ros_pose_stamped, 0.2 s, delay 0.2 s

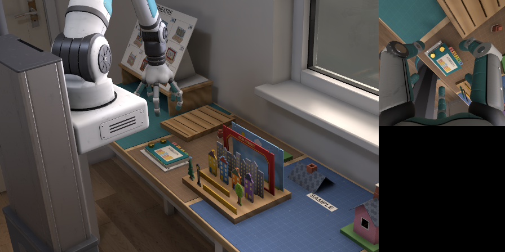R 466 280 171, 0 0 -100, -13 -99 0, 115, tips 0 -65 146, 62 -20 147, 39 53 147, -38 53 147, -62 -20 147. Base. Camera -497 -1113 929, 55 71 -45, 77 -63 -5
pose: {position: {x: 0.4658, y: 0.2799, z: 0.1707}, orientation: {x: 0.998, y: -0.064, z: -0.001, w: 0.001}}
gripper: {position: 0.1146}
thumb: {thumb_x: 0.0000, thumb_y: -0.0652, thumb_z: 0.1464}
index: {index_x: 0.0623, index_y: -0.0203, index_z: 0.1467}
middle: {middle_x: 0.0385, middle_y: 0.0528, middle_z: 0.1466}
ring: {ring_x: -0.0384, ring_y: 0.0528, ring_z: 0.1467}
little: {little_x: -0.0622, little_y: -0.0204, little_z: 0.1466}
base: {forward: 0.0000, left: 0.0000, turn_left: 0.000}

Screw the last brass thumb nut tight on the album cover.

finished: true
